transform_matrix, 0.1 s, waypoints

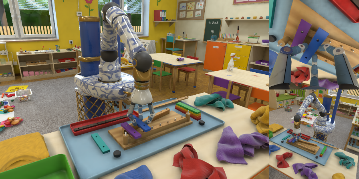R 545 -184 76, -1 0 -100, 16 99 0, 31, tips 0 -28 147, 17 12 145, -18 12 145. Base. Camera 1041 -670 466, -70 63 -34, 67 74 1
matrix: -0.987 0.157 -0.008 0.545 0.157 0.988 -0.001 -0.184 0.008 -0.002 -1.000 0.076; gripper: 0.031; thumb: 0.000 -0.028 0.147; index: 0.017 0.012 0.145; middle: -0.018 0.012 0.145
base: 0.000 0.000 0.000

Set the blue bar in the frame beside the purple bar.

matrix: -0.988 0.152 -0.002 0.544 0.152 0.988 -0.004 -0.186 0.001 -0.005 -1.000 0.068; gripper: 0.017; thumb: 0.000 -0.022 0.145; index: 0.015 0.009 0.144; middle: -0.016 0.009 0.144
base: 0.001 0.001 0.000
